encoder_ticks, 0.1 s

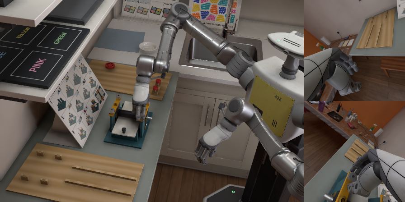R joints 111 91 -116 124 103 -34 1, 576 -323 141, -1 -2 -100, 71 71 -2, 31, tips 15 27 134, 26 75 136, 7 75 135, -11 44 71. L joints 82 50 -63 140 62 -101 101, 526 58 183, 0 -1 -100, -100 2 0, 30, tips 15 -28 134, 25 -74 135, 7 -73 135, -11 -74 131. Torso joints 727. Base. Camera 1345 787 1235, -48 -64 -60, -83 56 6
3314,3082,732,3455,3218,1665,2060,31,15,27,134,26,75,136,7,75,135,-11,44,71,2986,2614,1327,3636,2748,896,3195,30,15,-28,134,25,-74,135,7,-73,135,-11,-74,131,727,0,0,2048

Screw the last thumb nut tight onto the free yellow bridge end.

3159,3056,951,3339,3484,1515,1645,26,15,30,135,26,69,136,7,71,136,-11,44,71,2986,2614,1326,3635,2748,897,3194,29,15,-28,134,25,-74,135,7,-73,135,-11,-74,131,727,0,0,2048
